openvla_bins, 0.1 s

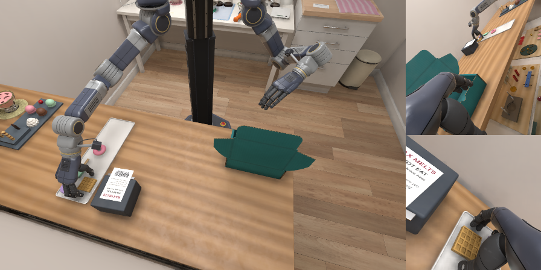R -448 185 729, 2 59 81, -24 79 -57, 67, tips 15 6 125, 24 88 126, 6 88 125, -10 40 66, -21 39 60. L 290 -143 814, -22 68 69, 82 -25 51, 96, tips 15 12 123, 21 -106 124, 4 -106 125, -13 -107 122, -28 -104 102. Base. Camera 712, -1 -59 -81

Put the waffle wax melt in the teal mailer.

128 128 128 128 127 127 179 128 128 128 128 128 128 128 128 128 128 128 128 128 128 128 128 128 128 128 128 128 255 128 128 128 128 128 128 128 128 128 128 128 128 128 128 128 128 128 128
